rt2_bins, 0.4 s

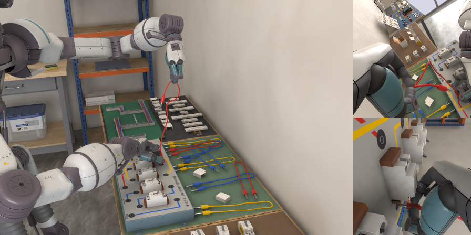R 579 187 78, 73 43 -54, -47 88 7, 0, tips 24 43 133, 28 70 135, 8 55 79. L 621 276 378, 1 -3 -100, -47 88 -3, 0, tips 25 -49 133, 28 -65 135, 8 -56 79. Base. Camera 1005 -1167 843, -24 89 -38, 97 24 -4

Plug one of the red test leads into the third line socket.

0 129 127 123 122 142 88 254 128 128 128 128 128 128 128 128 128 128 128 128 128 128 128 255 128 128 128 128 128 128 128 128 128 128 128 128
